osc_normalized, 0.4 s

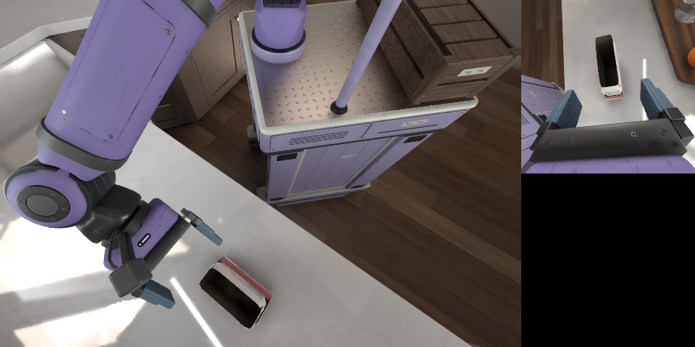R 513 617 205, -52 53 -68, 71 71 1, 94. Camera 407 639 569, -7 -39 -92, -99 16 0

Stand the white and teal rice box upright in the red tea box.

[0.098, -0.102, 0.256, 0.000, 0.000, 0.000, -0.99]
